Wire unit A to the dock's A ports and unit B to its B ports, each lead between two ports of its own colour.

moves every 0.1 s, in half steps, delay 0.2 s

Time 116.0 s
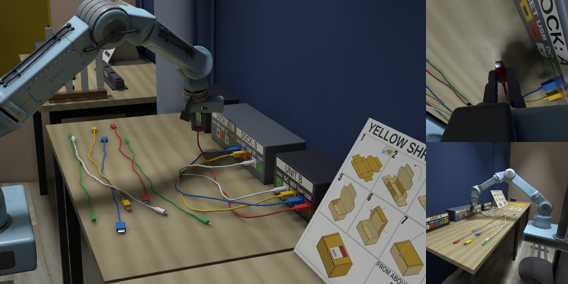C519 R487635669503597526599500488015e436550601

R529500447500536500500
R528500449500536500500
R526500448500536500500
R527498446500538500500
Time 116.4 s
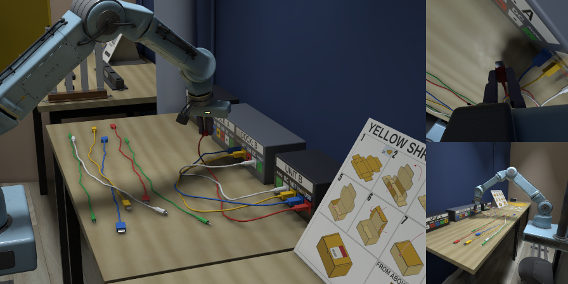C519 R493635658510596524592500461015e435547597

R527500446500538500500
R526502448500536500500
R526500448499536497500
R527502453498536499500
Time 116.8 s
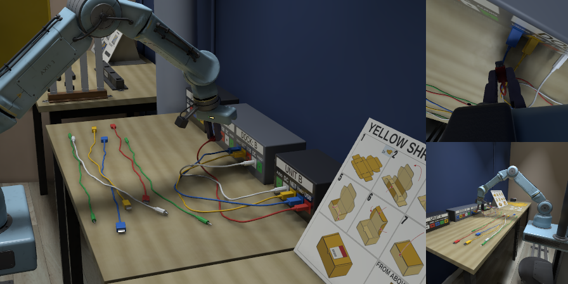C519 R499635646516596521578501437015e433545595

R527508460500536500500
R525518471500534500500
R524524483498532499500
R525532495498532499500
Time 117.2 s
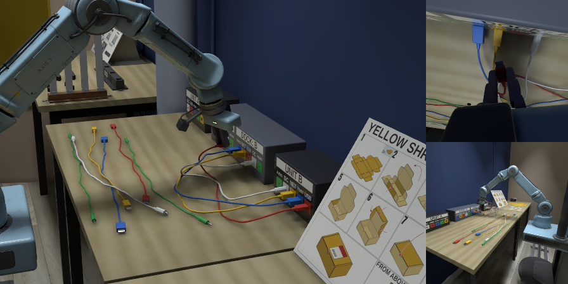C519 R504636638521596516561500420015e433545596

R524536504501530498500
R526530508501522498500
R529520510500516500500
R520512506
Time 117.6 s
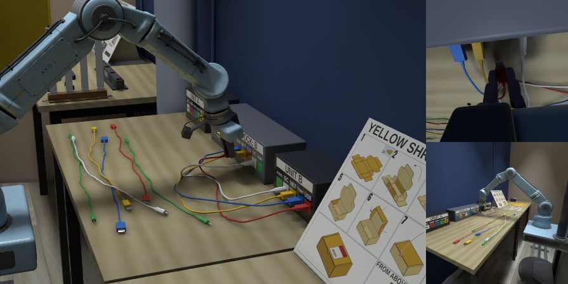C519 R510644638525596511540500408015e436551602

hold
hold
hold
R508500503501500498500
